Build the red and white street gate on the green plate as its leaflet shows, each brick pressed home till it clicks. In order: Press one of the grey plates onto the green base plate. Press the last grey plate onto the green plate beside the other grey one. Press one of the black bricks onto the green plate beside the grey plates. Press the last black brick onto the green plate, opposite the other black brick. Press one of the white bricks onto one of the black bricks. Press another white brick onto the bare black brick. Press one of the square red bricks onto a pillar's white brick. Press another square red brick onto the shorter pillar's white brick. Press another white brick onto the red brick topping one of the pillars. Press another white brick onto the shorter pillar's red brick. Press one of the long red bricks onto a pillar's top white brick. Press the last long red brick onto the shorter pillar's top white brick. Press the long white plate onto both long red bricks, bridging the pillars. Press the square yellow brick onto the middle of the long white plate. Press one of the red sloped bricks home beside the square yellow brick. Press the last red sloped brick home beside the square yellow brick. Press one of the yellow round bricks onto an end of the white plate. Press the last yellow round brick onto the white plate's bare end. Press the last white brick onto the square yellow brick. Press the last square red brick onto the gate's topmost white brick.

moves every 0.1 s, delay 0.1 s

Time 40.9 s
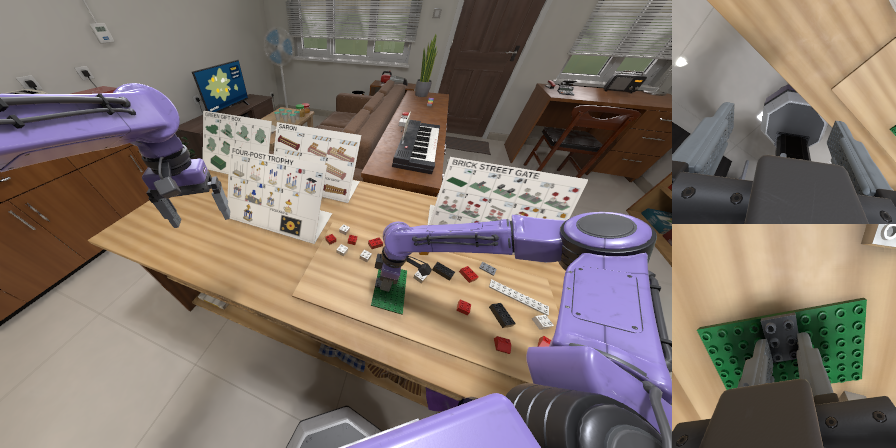C544 R540659345499600500530500595042e604565306 L425584342500600500597500525094e421515259

hold
R501499500
R509492501
R520483503500501500500e517501485
R540478507500503500500e530502472
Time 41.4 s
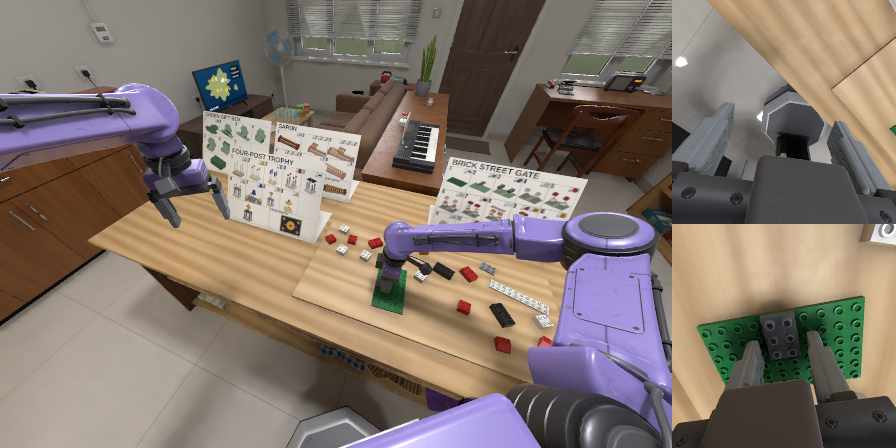C544 R541658345500600500530501595045e604565306 L425584342500600500597500525094e421515259

R558477510500507500500e536505463
R572481512500509500500e539508456
R579485513500511500500e536513455
R581488514500511500500
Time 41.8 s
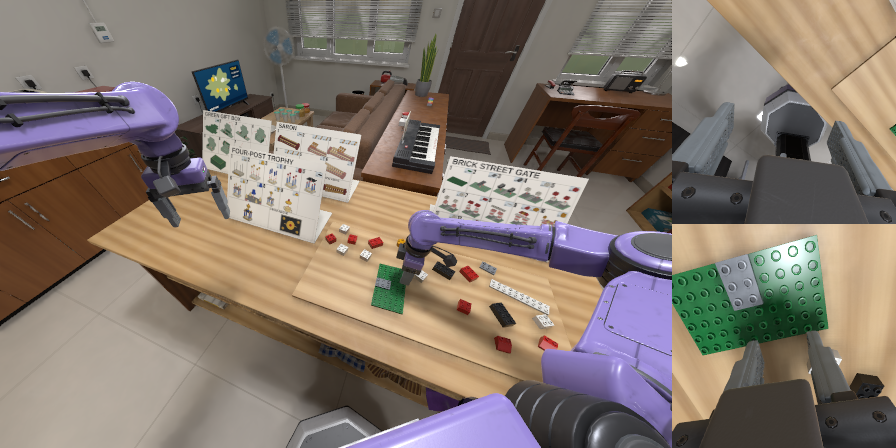C544 R558650348499600500536500593045e614565296 L425583342500600500597500525094e421514259

R583491514500511499500
R584493514500511499500
R584495513499512499500
R584496513499512499500
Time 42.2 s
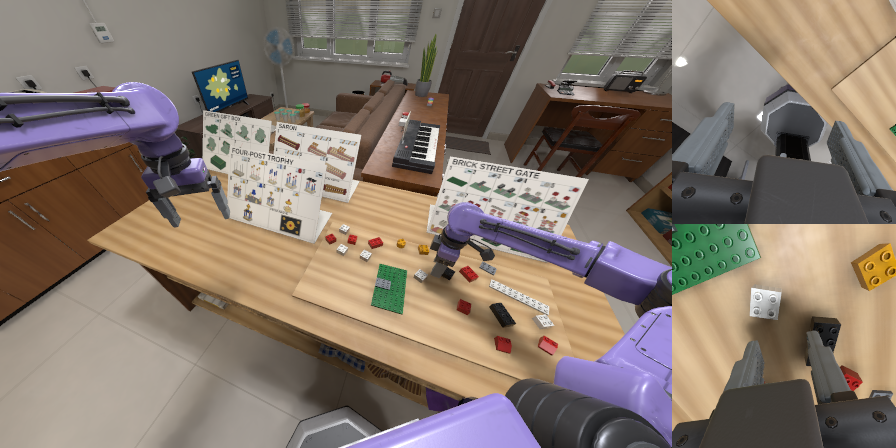C544 R583647353499600500547500588045e623570283 L425584342500600500597500525094e421515259

R585496514500512499500
R584497514500511499500
R584497514500511499500
R577498513500511499500
